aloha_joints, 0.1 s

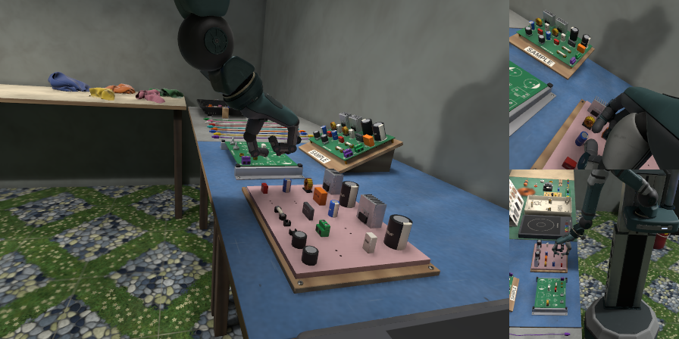R joints 75 46 125 -35 19, 216 -480 887, 23 -9 -97, 0 -100 9, 4, tips 17 33 106, 18 62 108, 6 43 74. Torso joints 725. Base. Camera -285 -312 1044, 91 -25 -33, -24 -97 8
[1.305, 0.797, 2.188, -0.616, 0.335, 0.04, 0.017, 0.033, 0.106, 0.018, 0.062, 0.108, 0.006, 0.043, 0.074, 0.725, 0.000, 0.000, 0.000]

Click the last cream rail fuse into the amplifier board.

[1.302, 0.798, 2.186, -0.614, 0.337, 0.04, 0.017, 0.033, 0.106, 0.018, 0.062, 0.108, 0.006, 0.043, 0.074, 0.725, -0.047, 0.000, 0.004]
